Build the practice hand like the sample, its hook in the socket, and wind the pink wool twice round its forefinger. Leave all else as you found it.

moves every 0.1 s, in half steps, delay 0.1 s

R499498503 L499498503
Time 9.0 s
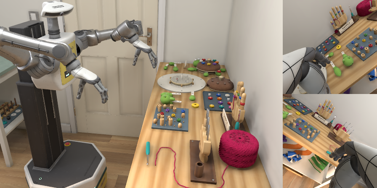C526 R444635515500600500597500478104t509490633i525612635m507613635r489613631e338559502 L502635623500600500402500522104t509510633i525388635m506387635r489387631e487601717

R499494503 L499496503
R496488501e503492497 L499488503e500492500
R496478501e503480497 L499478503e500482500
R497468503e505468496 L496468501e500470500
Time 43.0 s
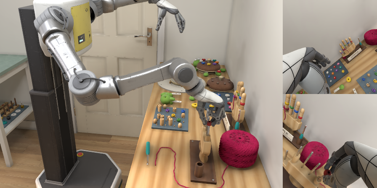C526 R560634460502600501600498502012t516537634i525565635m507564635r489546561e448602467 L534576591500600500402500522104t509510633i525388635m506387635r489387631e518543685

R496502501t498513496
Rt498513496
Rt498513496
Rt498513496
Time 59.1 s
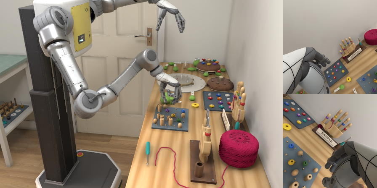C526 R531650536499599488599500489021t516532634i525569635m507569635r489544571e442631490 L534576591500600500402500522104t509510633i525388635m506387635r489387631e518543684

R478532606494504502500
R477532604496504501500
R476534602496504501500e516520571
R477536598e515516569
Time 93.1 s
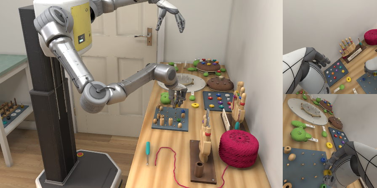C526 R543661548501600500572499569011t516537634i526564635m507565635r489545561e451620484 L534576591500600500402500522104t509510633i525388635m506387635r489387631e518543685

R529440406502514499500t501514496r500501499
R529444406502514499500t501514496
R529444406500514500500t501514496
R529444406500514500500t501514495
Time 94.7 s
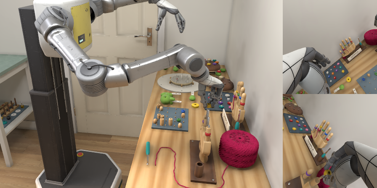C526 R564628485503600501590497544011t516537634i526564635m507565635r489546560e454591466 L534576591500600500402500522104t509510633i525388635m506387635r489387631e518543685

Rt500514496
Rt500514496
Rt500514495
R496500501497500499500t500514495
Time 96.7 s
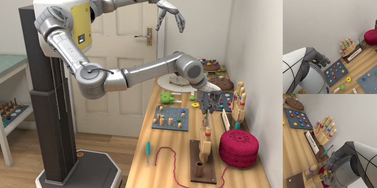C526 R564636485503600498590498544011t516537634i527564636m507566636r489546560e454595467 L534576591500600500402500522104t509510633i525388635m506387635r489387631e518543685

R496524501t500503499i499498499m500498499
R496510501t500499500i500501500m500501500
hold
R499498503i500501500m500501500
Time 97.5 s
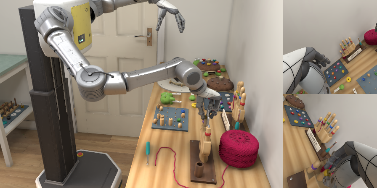C526 R564641485503600498590498544018t516534634i527568636m507569636r489546560e453598468 L534576591500600500402500522104t509510633i525388635m506387635r489387631e518543685

Ri499502500m500500499r500498505
Rm500499500r500497507
Rr500498507
Rt500499500r500500503
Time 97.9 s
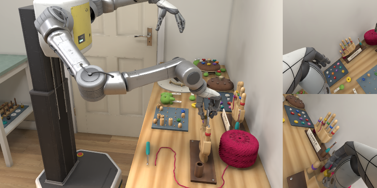C526 R564641485504600498590498544021t516533634i526570636m507570635r489544566e453598468 L534576591500600500402500522104t509510633i525388635m506387635r489387631e518543685

Ri500499500r500500504
hold
R497482503
R497458503
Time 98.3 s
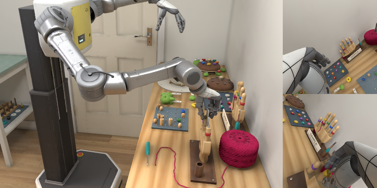C526 R564641485503600498590498544021t516532634i526569636m507569636r489543571e453598468 L534576591500600500402500522104t509510633i525388635m506387635r489387631e518543685

R493436509500502500500
R485426521500506500500
R471448542500512500500
R458498566501516502500
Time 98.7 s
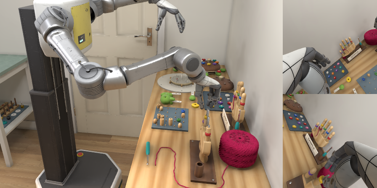C526 R562628488504600498591497542021t516532634i526569636m507569636r489543571e453594466 L534576591500600500402500522104t509510633i525388635m506387635r489387631e518543685

R448538581503520501500
R446550586503522501500
R445550589501522502500
R445550589501520502500
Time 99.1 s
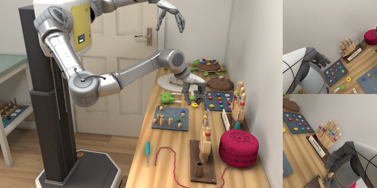C526 R552635504503600499596497527021t516532634i526569636m507569636r489543571e446602466 L534576591500600500402500522104t509510633i525388635m506387635r489387631e518543685

R444550587501520502500
R446550586503522501500
R446550586503522501500
R446550586501522502500
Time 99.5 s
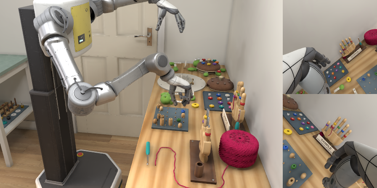C526 R540646522502600499599498512021t516532634i526569636m507569636r489543571e441616473 L534576591500600500402500522104t509510633i525388635m506387635r489387631e518543685

R445550584501522502500
R446550586501520502500
R446550586501520502500
R447552584501520502500
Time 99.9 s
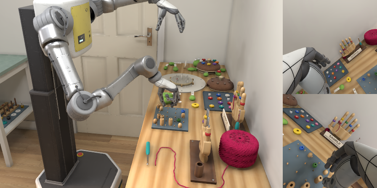C526 R529657540501600500600499496021t516532634i526569636m507569636r489543571e437630485 L534576591500600500402500522104t509510633i525388635m506387635r489387631e518543684

R456554567501518502500e484542558
R470554544501512502500
R484540524
R492520507
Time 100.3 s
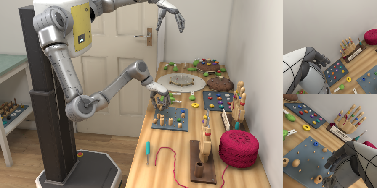C526 R521668552500600500599500485021t516532634i526569636m507569636r489543571e433639497 L534576591500600500402500522104t509510633i525388635m506387635r489387631e518543684

R498504501500500500500
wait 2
R498496501
R498500501
R498516501
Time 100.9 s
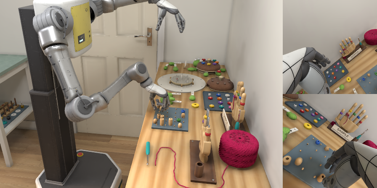C526 R521669553500600500599500485021t516532634i526569636m507569636r489543571e432640498 L534576591500600500402500522104t509510633i525388635m506387635r489387631e518543685

R498532501
R497538499
R497534499
R497522499
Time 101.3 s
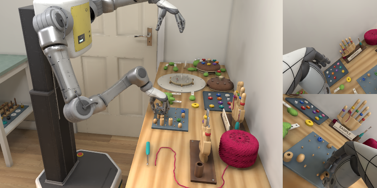C526 R521676553500600500599500485021t516532634i526569636m507569636r489543571e430641499 L534576591500600500402500522104t509510633i525388635m506387635r489387631e518543685

R500510500i500497500m500497500
R500504500t500503501i500494500m500494500
R498502501i500493500m500494500
Rt501504500i500493499m500494499
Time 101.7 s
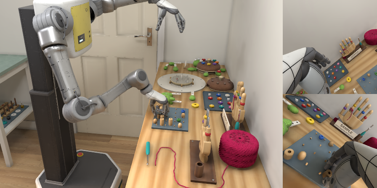C526 R521678553500600500599500485016t516533634i526565636m507565636r489543571e429642499 L534576591500600500402500522104t509510633i525388635m506387635r489387631e518543685

Rt500501499i500493499m500499499
Rt501505499i499498499m500498499
Rt501512497i499497499m500496498r500500498
Rt501514497m499494498r500500497
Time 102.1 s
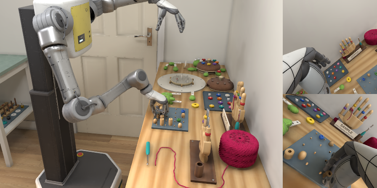C526 R521679553500600500599500485012t516534634i526561635m507564635r489543571e429642499 L534576591500600500402500522104t509510633i525388635m506387635r489387631e518543685

Rt501511497i499496499r500500497
R499498498t501510497i499495498r500500497
R499500496t501510497m500493497r500500497
Rt501510497r500500497
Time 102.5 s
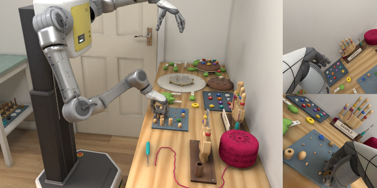C526 R521679553500600500599500485011t516535634i526561635m506564636r489543567e429642499 L534576591500600500402500522104t509510633i525388635m506387635r489387631e518543685

Rt501510497r500501497
Rt501510497i499496499r500501497
Rt500511497r500501497
R498492501t500511497
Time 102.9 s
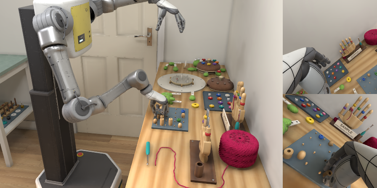C526 R521679552500600500599500485011t516535634i526561635m507564636r489544563e429642499 L534576591500600500402500522104t509510633i525388635m506387635r489387631e518543685

R498482501t500511497r500501498
R499462498t500511497e518488491
R501438497t500510497r500502499e527484487
R509422484t500510497e532478483
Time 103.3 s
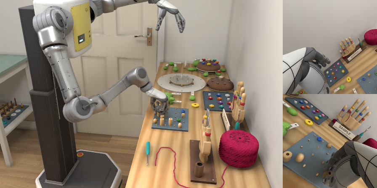C526 R521673552500600500599500485011t516535634i526561636m507564636r489546561e430641498 L534576591500600500402500522104t509510633i525388635m506387635r489387631e518543685

R523420461500498500500t500511497e533468470
R536430440500494500500t500512497
R544440426499494498500t500512497
R545448419499494498500t500513496i499495498m500493497
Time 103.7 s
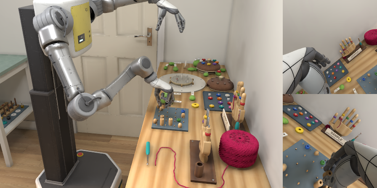C526 R527658543501600500599500487011t516535634i526561636m507564636r489547560e436635492 L534576591500600500402500522104t509510633i525388635m506387635r489387631e518543685

R547448419499494498500t500514496i499494498m500492497
R550448420499494498500t500515496
R548448421499494498500t500515495
R548448421499494498500t500514496m499491496
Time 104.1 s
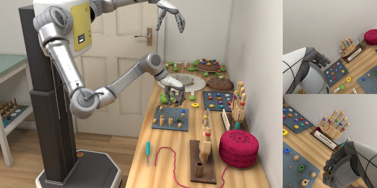C526 R538648526501600500600499492010t516536634i526561635m507564636r489547560e441626482 L534576591500600500402500522104t509510633i525388635m506387635r489387631e518543685

R548448421t500514496
R548448421499496498500t500514496
R548448421499494498500t500514496
R548448421499494498500t500514496
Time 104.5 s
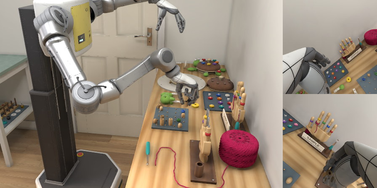C526 R549637509502600500600498496010t516536634i526560636m507564636r489547560e445615475 L534576591500600500402500522104t509510633i525388635m506387635r489387631e518543685

R548448421499494498500t500514495
R547450423499494498500t500514495
R544454426501494497500t500514496
R534470439t500514496
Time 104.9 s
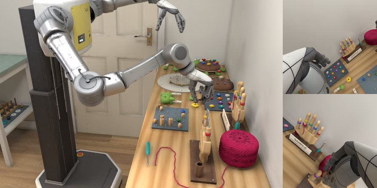C526 R559627493502600500600498500010t516536634i526560635m507564636r489547560e450604470 L534576591500600500402500522104t509510633i525388635m506387635r489387631e518543685

R523494461499498498500t500514496
R510510483t500514496
R503508497t500514496
Rt500514496
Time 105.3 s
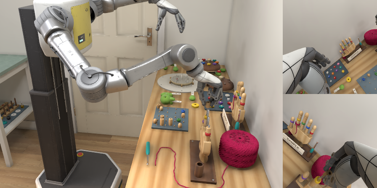C526 R564626485503600500600497502010t516536634i526560635m507564636r489547560e453600469 L534576591500600500402500522104t509510633i525388635m506387635r489387631e518543685

Rt500514496
Rt500514496
Rt500514496
Rt500514496
R497498503t500514496
Rt500514496
Rt500514496
Rt500514496
